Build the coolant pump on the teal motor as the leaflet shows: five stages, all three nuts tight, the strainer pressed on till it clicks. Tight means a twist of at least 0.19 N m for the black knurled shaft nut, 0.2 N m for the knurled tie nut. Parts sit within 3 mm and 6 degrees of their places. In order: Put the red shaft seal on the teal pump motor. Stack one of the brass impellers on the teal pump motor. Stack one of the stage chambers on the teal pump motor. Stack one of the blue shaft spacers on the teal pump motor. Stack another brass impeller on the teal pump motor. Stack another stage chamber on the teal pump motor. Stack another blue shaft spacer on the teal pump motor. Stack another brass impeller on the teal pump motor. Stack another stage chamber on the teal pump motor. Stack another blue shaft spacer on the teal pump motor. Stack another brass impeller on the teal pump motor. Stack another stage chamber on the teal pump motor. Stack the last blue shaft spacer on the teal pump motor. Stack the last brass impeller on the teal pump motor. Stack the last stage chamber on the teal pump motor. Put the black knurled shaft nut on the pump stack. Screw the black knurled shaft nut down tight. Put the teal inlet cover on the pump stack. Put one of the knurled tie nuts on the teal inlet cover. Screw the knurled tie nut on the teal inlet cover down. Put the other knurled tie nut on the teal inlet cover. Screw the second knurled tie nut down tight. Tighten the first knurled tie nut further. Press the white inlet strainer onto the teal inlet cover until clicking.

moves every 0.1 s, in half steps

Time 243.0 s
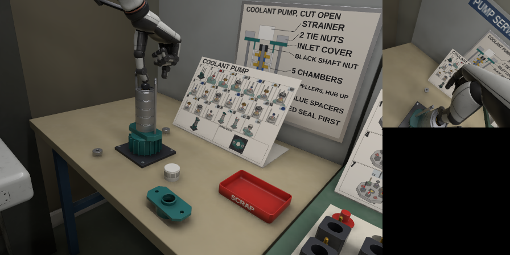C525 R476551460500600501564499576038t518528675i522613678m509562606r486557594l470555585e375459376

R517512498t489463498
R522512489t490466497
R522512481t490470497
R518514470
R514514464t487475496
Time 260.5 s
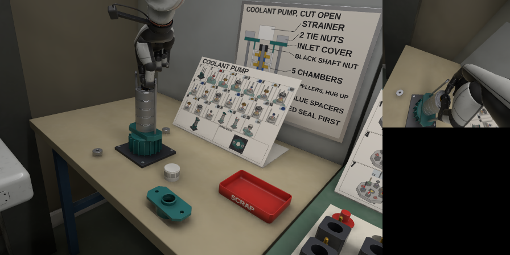C525 R471557448500600500471500596007t525544655i527583657m509562598r486557588l470556579e394462383

R501500498500522500500t502516493i503485492m500500496r500501496
R497502497502534501500t501518492i501483490m500500496r499501496l500501497
R499502498501544498500t503519491i502482489m500500496r499501496l500501497
R501502498500550500500t505520491i503481489m500500496r499501496l500501497
R500502500500552500500t506520491m500501497l500501497
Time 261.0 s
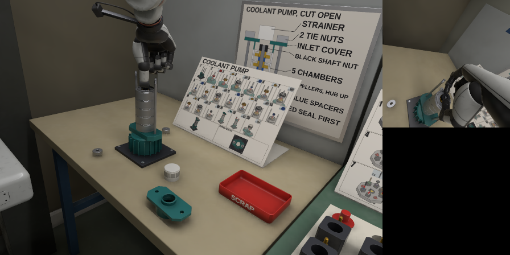C525 R472557448499600500509500600006t521545655i532581656m509562591r486558581l470558574e385460380

R496504499501552498500m500501497r500502498
R494504498501552498500m500502498l500501499
R494504498501552498500t509521490r500502499
R496506499501552498500
R498506499499550498500
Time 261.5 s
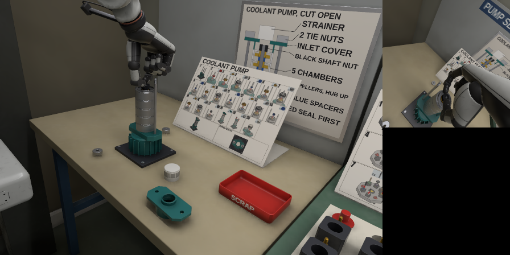C525 R471557448499600501554499584005t519546655i534580656m509564589r486560580l469559572e372460375

R499506498498548499500t512520491r499501499
R501506498498544499500
R502506499498540499500
R503506497499538498500
R503506495499534498500
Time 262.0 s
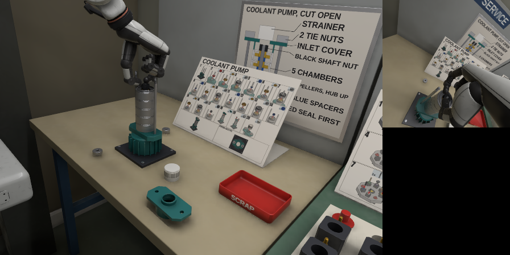C525 R471558448500600501582500558003t524547655i533579655m509564589r485561579l469559572e366460371

R505504495500522500500t503518491i496486492
hold
hold
hold
Rt506518492i500485492
Rt505513494i499490494m500499503r500499502l501499502
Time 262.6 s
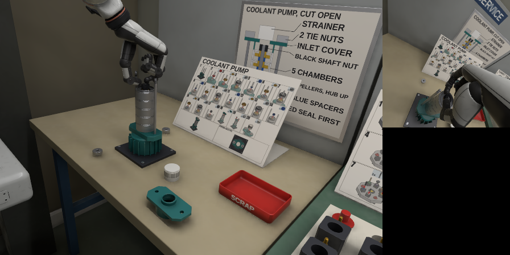C525 R470558449500600501585500552004t520546655i530579655m509564589r485561579l469559572e366460370

Rt505502499i498502498m500499508r501496505l502496504
Rt504493502i497513501m500498514r500497511l501497510
Rt502491500i498517502m500498511r500499507l500498506
Rt500492500i497518504m500500508r500500504l500500504
Ri497506501r500500503l501500503
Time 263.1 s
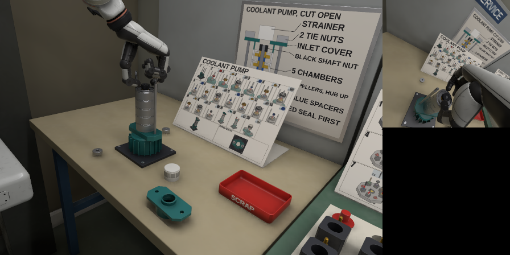C525 R472558447500600501585500552018t524539655i526595656m509561604r486557589l469555581e366460370

Ri498500500
R498498499i499498500r500500503l501500503
R498484499t500501500r500500502
R500468500i500499500l500500501
R501458498
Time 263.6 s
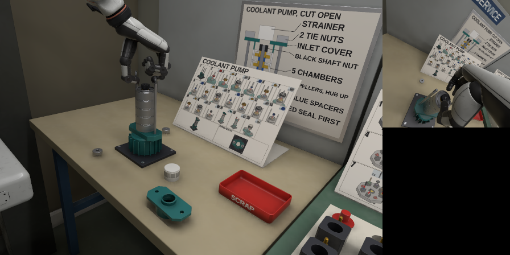C525 R471555447500600501585500552019t524539655i524595656m509562606r486557594l470555585e365460369

R501462498
R500474500
hold
hold
hold
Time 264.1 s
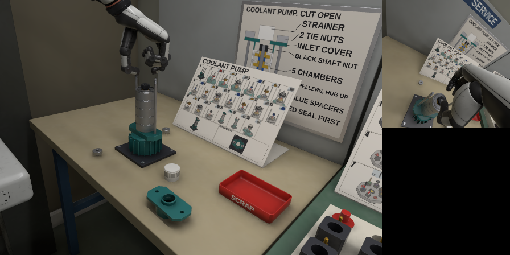C525 R471549448500600501585500552018t524539655i524595656m509562606r486557594l470555585e363461368

hold
hold
R501500498
hold
R501500498
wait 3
Rt500497504i500501503m500499504
Rt500484516i497520518m499500523
Rt500467522i503539522m497526556
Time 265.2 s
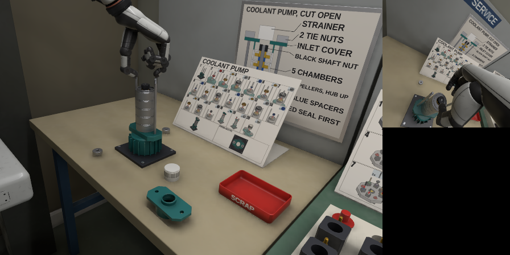C525 R471550447500600501585500552036t524528667i522610671m508561624r486557594l470555585e364461369

Rt501454514i510546512m499569562
Rt498463503i510528501m501581541
Rt497481498i506510499m503557512
Ri502503499m502524500
hold
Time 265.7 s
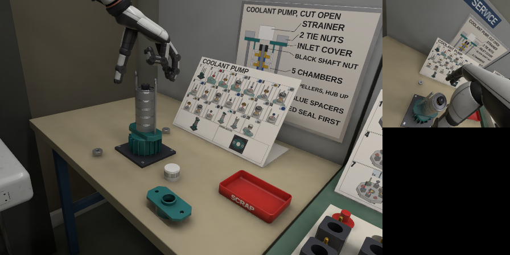C525 R471550447500600501585500552136t522485675i533647677m509648678r486557594l470555585e364461369

hold
hold
R506496491t500508501i500492501m500495500
R516494479t500514501i500486501m500489500
R532512457500496500500t500515501i500486501m500487501
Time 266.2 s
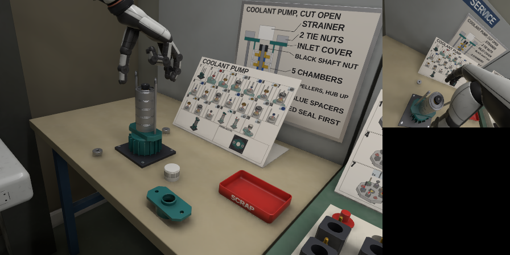C525 R474549444500600501585500553121t522496677i533636678m509641678r486557594l470555585e363461369

R546534438500494500500t500512500i501488500m500487500
R557546426500494500500t499512500i500488500m500488500
R558548422500494500500t500513500i500488500m500488500
R557546424499494498500t500512500i500489500m500488500
R558546422499492498500t500503500i500495500m500489500
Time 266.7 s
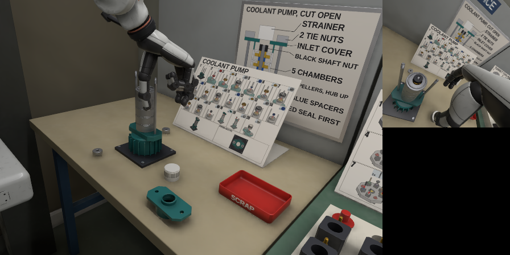C525 R489562425499600501581500558082t522515677i534617678m509620678r486557594l470555585e372460375

R557548424499492498500t500502500i500496500m500495500
R556550422499494498500i500499500m500499500
R550550420499494498500t500510499i500494499m500497499r500500498l500501497
R542550418499492498500t500502500i500499500m500498500r500499500l501500500
R522554417498492499500t500506500i500497500m500495500r500500499l501500499
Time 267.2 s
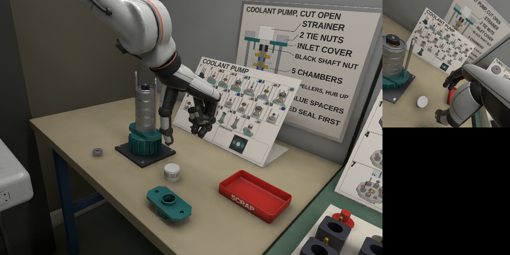C525 R503575403500600501576499565073t521520676i534613678m509615678r486557593l470555584e390461377

R502556414498494499500t500497500i500502500m500500501r500500501l500500501
R479558414499496498500i500502500m500501500
R464558418499496498500r500500501l500500501
R458558425498496499500
R461556436498496501500
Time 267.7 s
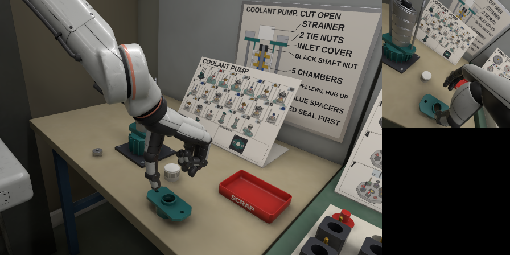C525 R496591381501600501573499568076t521518676i534615678m509615678r486557594l470556585e397462372

R475548460
R490538485
R497522497
hold
R498498501500500500500
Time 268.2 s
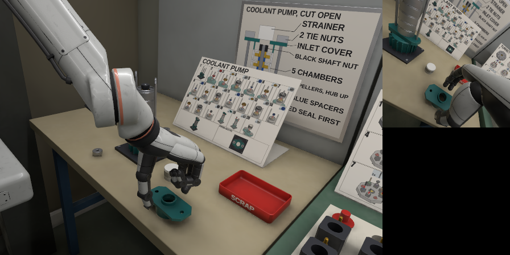C525 R494598377500600500573500568076t521518676i534615678m509615678r486557594l470556585e401464369

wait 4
R499498502
hold
hold
hold
R503504503
